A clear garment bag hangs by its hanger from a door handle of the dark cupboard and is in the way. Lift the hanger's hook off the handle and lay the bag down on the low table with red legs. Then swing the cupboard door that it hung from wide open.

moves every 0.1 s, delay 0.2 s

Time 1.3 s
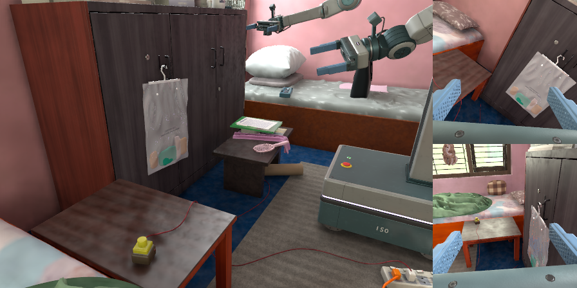C523 R550514642438510422422495562110e658481640 L569531471404524517507464593110e677458420

R501527500e500526500 L501527500e499525499
R501527500e500526500 L501526500e499525498
R501527500e500526500 L501527500e499525499
R501526501e500526500 L501526500e499525499
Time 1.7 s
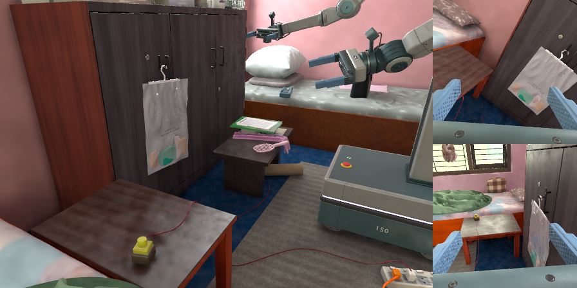C523 R550521642438510422422495562110e658489640 L569538471404524517507464593110e677467420

R501526501e500526500 L501526500e499524498
R501526501e500527500 L501526500e499524498
R501527500e500527500 L501527500e499526499
R501527500e500527500 L501527500e499526499
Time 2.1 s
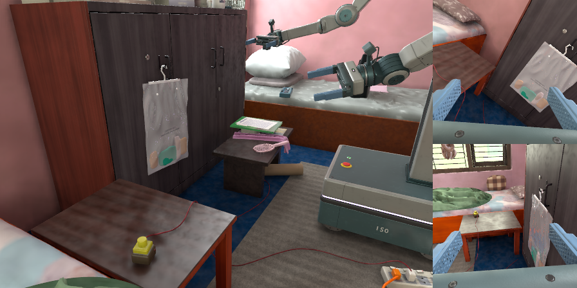C523 R550530642438510422422495562110e658498640 L569547471404524517507464593110e677476420

R501527500e500527500 L501527500e499525499
R501527500e500527500 L501527500e499525498
R501526500e500527500 L501526500e499525498
R501526500e500527500 L501526500e499525498
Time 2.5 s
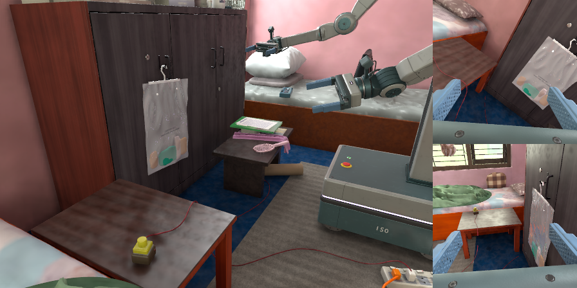C523 R550539642438510422422495562110e658507640 L569556471404524517507464593110e677485420

R501528500e500526500 L501528500e499526499
R501528500e500526500 L501528500e500526499
R501527501e500526500 L501527500e499526499
R500526501e500526500 L501526500e499525498
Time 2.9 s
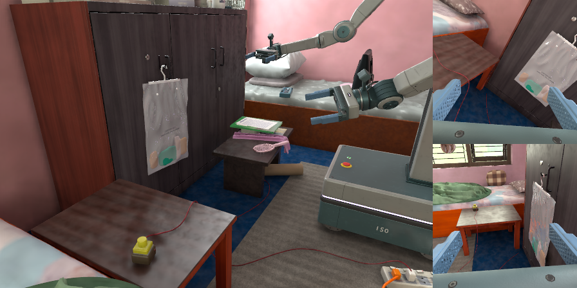C523 R550548642438510422422495562110e658516640 L569565471404524517507464593110e677494420

R501527501e500527500 L501527500e499526499
R501527500e500527500 L501527500e499526499
R501526500e500527500 L500526500e499525499
R501527500e500526500 L500527501e499525499
